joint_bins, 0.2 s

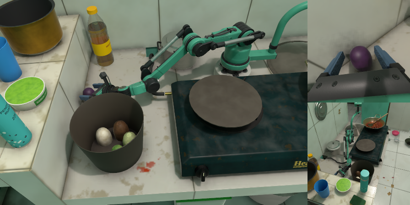R joints 69 84 124 -65 52 -99, 89 -582 655, -44 -83 -34, -86 50 -12, 69. Camera 736 -322 1309, -65 -2 -76, 4 100 -6

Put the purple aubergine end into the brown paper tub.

128 128 128 128 128 128 220
